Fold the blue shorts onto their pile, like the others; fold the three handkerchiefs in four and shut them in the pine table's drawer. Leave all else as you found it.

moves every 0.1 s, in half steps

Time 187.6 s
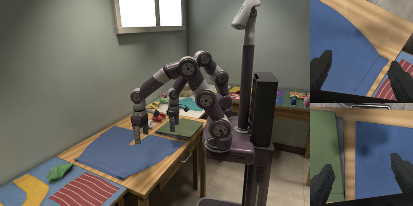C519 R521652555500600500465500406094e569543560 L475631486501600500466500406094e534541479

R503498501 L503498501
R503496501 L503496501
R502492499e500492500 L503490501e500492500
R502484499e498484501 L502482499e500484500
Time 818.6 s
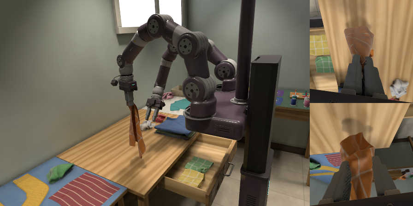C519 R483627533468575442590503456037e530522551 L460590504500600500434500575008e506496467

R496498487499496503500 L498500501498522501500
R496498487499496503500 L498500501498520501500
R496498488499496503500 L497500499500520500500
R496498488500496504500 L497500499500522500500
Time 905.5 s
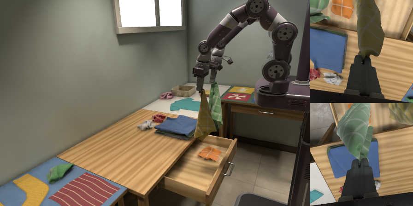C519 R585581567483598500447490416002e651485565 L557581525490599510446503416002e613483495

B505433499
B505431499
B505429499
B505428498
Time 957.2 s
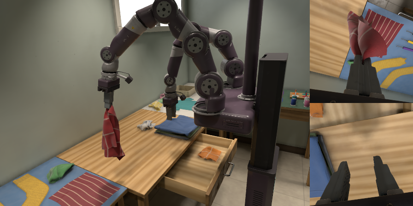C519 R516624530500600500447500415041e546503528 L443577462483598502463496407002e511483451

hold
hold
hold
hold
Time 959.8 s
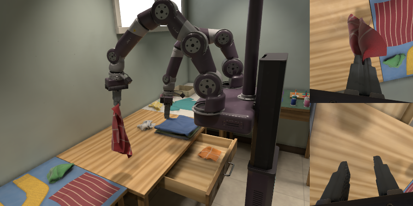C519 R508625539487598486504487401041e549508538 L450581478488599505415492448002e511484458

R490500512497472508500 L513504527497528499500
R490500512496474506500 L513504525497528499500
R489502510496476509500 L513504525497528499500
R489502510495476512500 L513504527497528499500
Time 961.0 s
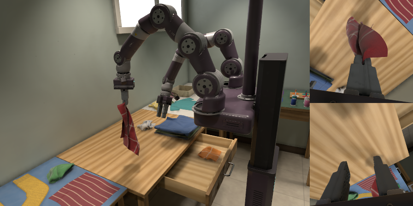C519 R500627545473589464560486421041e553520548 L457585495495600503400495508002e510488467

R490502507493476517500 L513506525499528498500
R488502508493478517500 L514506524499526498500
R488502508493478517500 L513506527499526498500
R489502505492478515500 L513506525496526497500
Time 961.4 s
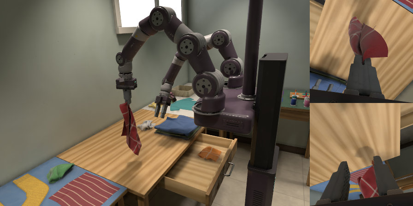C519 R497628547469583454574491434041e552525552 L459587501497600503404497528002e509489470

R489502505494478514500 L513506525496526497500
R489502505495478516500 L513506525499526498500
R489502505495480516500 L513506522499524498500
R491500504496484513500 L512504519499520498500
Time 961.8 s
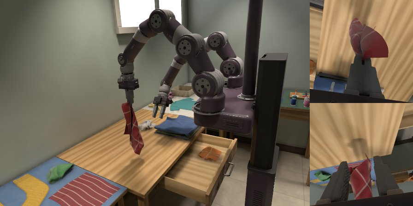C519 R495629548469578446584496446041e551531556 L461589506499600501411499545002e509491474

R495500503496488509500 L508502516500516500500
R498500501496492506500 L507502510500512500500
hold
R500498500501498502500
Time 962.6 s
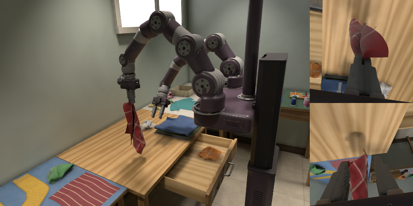C519 R493629549469574441589500454041e550534558 L463590509500600500416500554002e508492476

L501498497
R501498497
L501498497
hold
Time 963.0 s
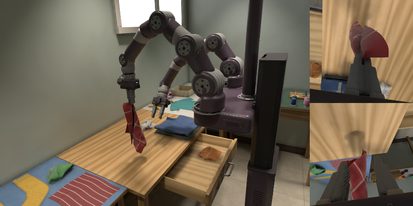C519 R493629549469574441589500454041e550534558 L462590509500600501416500554002e508492476

hold
hold
hold
hold
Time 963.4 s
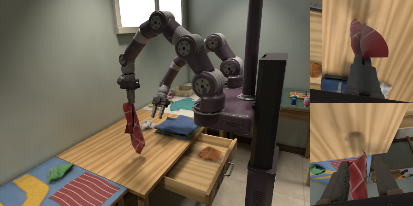C519 R493629549469574441589500454041e550534558 L462590509500600500416500554002e508492476

hold
hold
hold
hold
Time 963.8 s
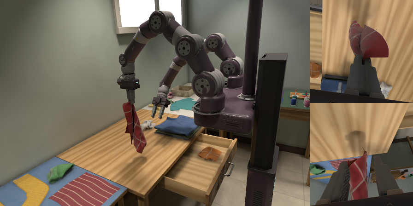C519 R493629549469574441589500454041e550534558 L462590509500600501416500554002e508492476

hold
hold
hold
hold
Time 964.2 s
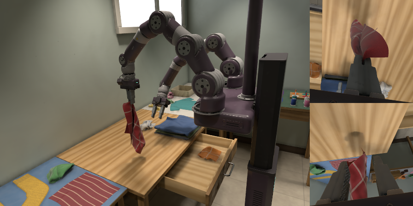C519 R493629549469574441589500454041e550534558 L462590509500600501416500554002e508492476

hold
hold
hold
hold
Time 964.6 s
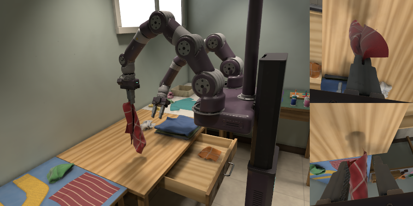C519 R493629549469574441589500454041e550534558 L462590509500600500416500554002e508492476

hold
hold
hold
hold
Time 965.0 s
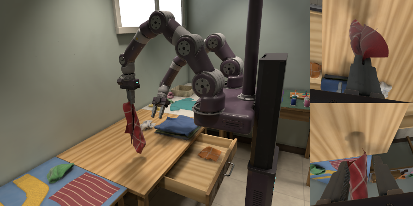C519 R493629549469574441589500454041e550534558 L462590509500600500416500554002e508492476

hold
hold
hold
hold
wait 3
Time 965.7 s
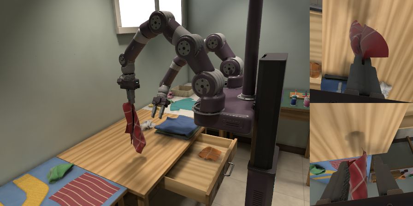C519 R493629549469574441589500454041e550534558 L462590509500600500416500554002e508492476

hold
hold
hold
hold
L502498499499506503500
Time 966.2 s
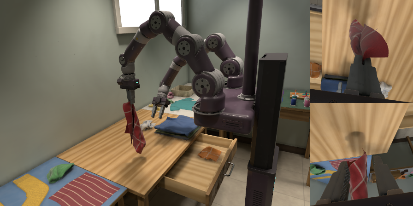C519 R493629549469574441589500454041e550534558 L462590509500600501416500554002e508492476

L500498500500512504500
L500498500502518508500
L500498500503522510500
L498498501503524510500
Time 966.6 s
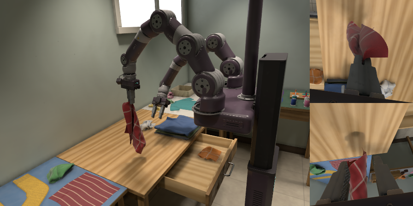C519 R493629549469574441589500454041e550534558 L462590510495600502424495564002e510491475

L499498503503524510500
L499498503504524509500
L499498503504524509500
L499498503503524510500
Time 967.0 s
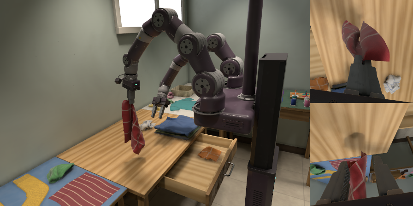C519 R493629549469574441589500454041e550534558 L461590510489599506437489577002e512490474

L499498503503524510500
L499498503503524510500
L499498503504524512500
L499498503504524512500
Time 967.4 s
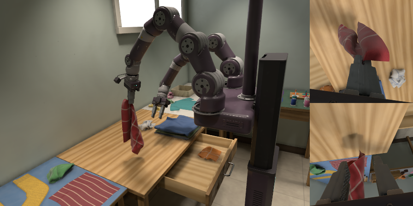C519 R493629549469574441589500454041e550534558 L460590511483598510454483587002e513489473

L499498503503522510500
L499496503503524510500
L501498502503524510500
L501498502502522513500
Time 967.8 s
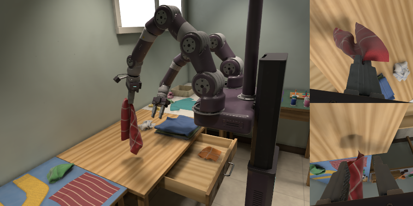C519 R493629549469574441589500454041e550534558 L460590512478596516472478593002e514488472

L499496503501520515500
L499498503499520516500
L499498503497520517500
L499498503498518519500
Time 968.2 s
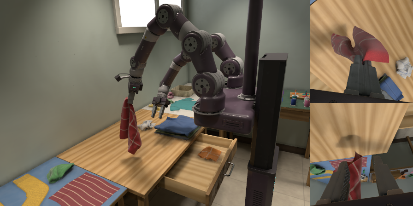C519 R493629549469574441589500454041e550534558 L459590513470593519489477597002e516487471

L499498503500518518500
L499498503499520516500
L499496503497520517500
L501498502498520519500
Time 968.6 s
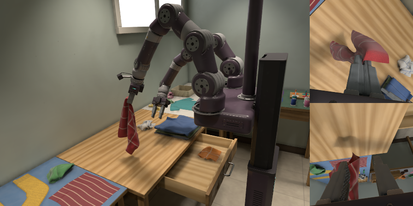C519 R493629549469574441589500454041e550534558 L459590514462590523505477597002e518487471

L502498504500520518500
L502498504499520516500
L502498504499520516500
L500498504500520518500
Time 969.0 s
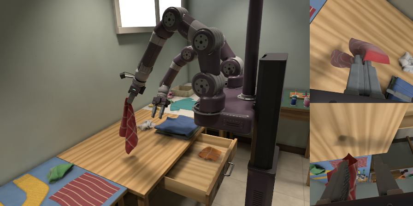C519 R493629549469574441589500454041e550534558 L458590515454584529525480595002e523491467

L502498504498518519500
L503498501498516514500
L503498501499516512500
L501500502498512510500
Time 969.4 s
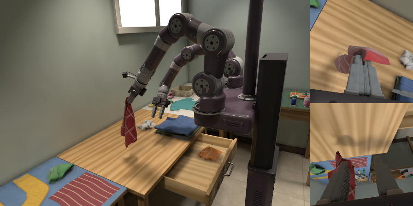C519 R493629549469574441589500454041e550534558 L458590516449578535539485591002e528498463

L501500502499508507500
hold
L504498498501502502500
L504498498
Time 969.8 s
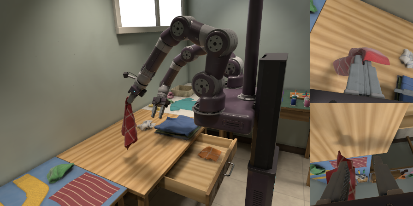C519 R493629549469574441589500454041e550534558 L458590516448577537543486589002e529500462

hold
hold
hold
hold
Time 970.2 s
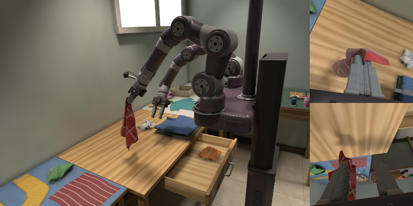C519 R493629549469574441589500454041e550534558 L458590516447577537543486589002e529500462

hold
hold
hold
hold
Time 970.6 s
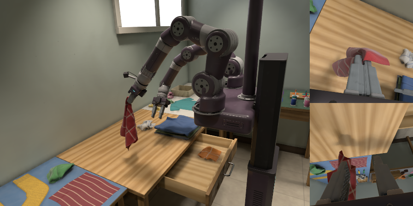C519 R493629549469574441589500454041e550534558 L458590516447577537543486589002e529500462

hold
hold
hold
hold
hold
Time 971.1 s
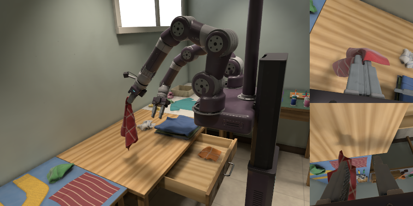C519 R493629549469574441589500454041e550534558 L458590516447577537543486589002e529500462

hold
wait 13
R497496495 L504498496
R492494488500498500500e490498498 L508498494
R487492484498496501500e481494498 L511498490499500498500e504502498
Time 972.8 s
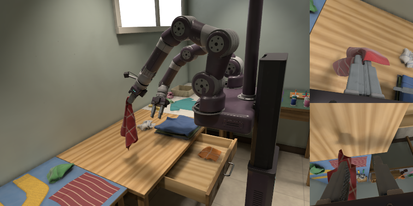C519 R491628547470574440589500455041e549534557 L459590516448577537543486589002e530500461

R484492481498496501500e479494499 L513498489498500496500
R481490480498496501500e480494496 L514498488498500496500
R481490480498496501497e479494495 L514498488
R483490479498496501500e481496494 L514500488498500496500
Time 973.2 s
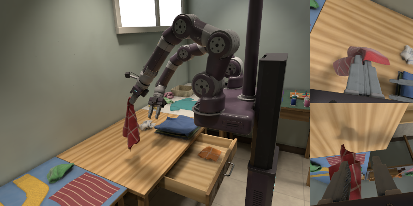C519 R487627543471573438590500457038e544533557 L462590513449578536543486589002e531498460

R480488479498496501500e479494495 L515498490
R480488479499496503500e478492496 L515498490499500498500
R483492479498496501500e480496496 L517502489498500496500
R481488480498496501500e478494496 L515498490
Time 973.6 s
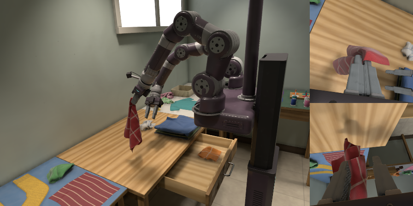C519 R482625539473572437592500460038e540531555 L465590511451580535542486590002e532496459

R481490480498496501500e478496496 L514498488498502496500
R483492479498496501500e478496496 L514500488
R479488481499496503500e476492496 L515498490499500498500
R485492483498498501500e480498496 L515500490498500496500
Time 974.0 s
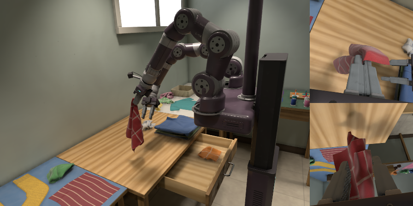C519 R478623535474572435593500463038e535530554 L468590509453581535543486589002e533494459

R487490484498498501500e483494497 L513498491
R490494489e484496499 L510500493
R494498492498498501500e492502497 L506500495499500498500
Re497502499 L504496498
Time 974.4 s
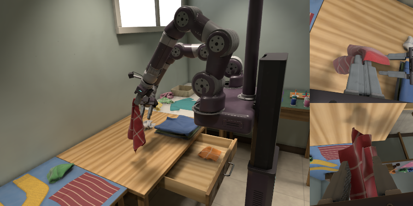C519 R476622533475571434594500465038e532529553 L469590508454582534542486589002e533492458

hold
hold
hold
hold
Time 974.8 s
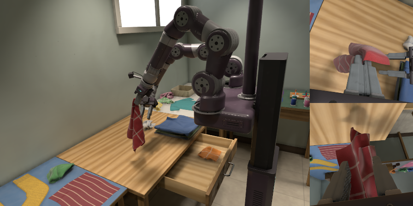C519 R476622533475571434594500465038e532529553 L469590508454582534542486590002e533491459

hold
hold
hold
hold
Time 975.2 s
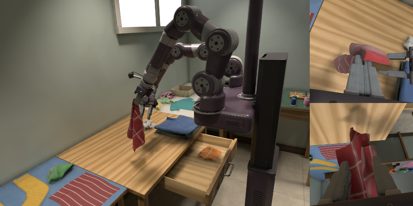C519 R476622533475571434594500465038e532529553 L469590508454582534542486589002e533491459

hold
hold
hold
hold
hold
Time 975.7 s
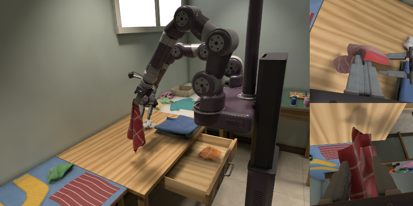C519 R476622533475571434594500465038e532529553 L469590508454582534542486589002e533491459

hold
hold
hold
hold
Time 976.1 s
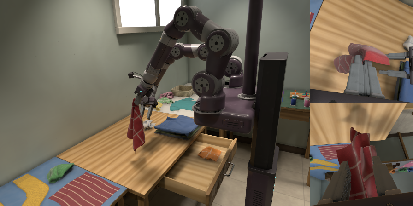C519 R476622533475571434594500465038e532529553 L469590508454582534542486589002e533491459

hold
hold
hold
hold
hold
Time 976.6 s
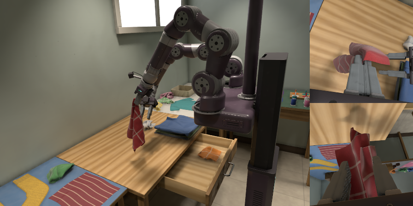C519 R476622533475571434594500465038e532529553 L469590508454582534542486589002e533491459

hold
hold
hold
hold
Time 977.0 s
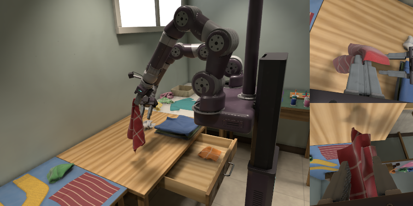C519 R476622533475571434594500465038e532529553 L469590508454582534542486589002e533491459

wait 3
R502500495
R499504489
R497510486498500501500
R496514482496500502500
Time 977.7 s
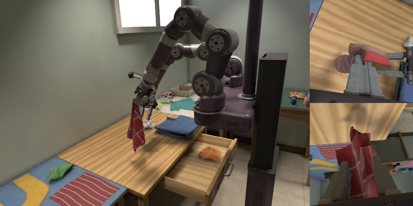C519 R475623531475570434594500465038e531530552 L469590508454582534542486589002e533491459

R495516480496500502500
R495516480
R497516481496500502500
R495514480
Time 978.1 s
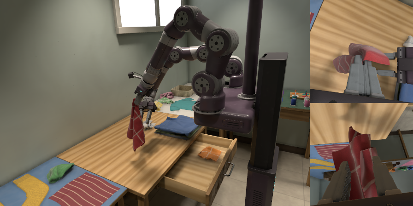C519 R474628527475568431594500465038e530534551 L469590508454582534542486589002e533491459

R495514480496500502500
R497516481496500502497
R496514484
R497512486
